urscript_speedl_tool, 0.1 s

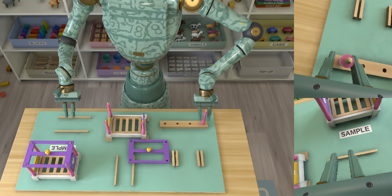R -392 1123 748, 0 82 -58, -100 1 1, 23. L 268 1185 763, -1 83 -56, -100 0 2, 33. Base. Camera 1273, -1 80 60, 100 2 0

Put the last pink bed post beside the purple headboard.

speedl(in_tool([0.000, 0.000, 0.000, 0.00, 0.00, 0.00]), a=5) # right
rq_move(203) # right
speedl(in_tool([0.003, -0.003, 0.000, 0.00, 0.00, 0.00]), a=5) # left
rq_move(255) # left
set_base([0.000, 0.000, 0.00])
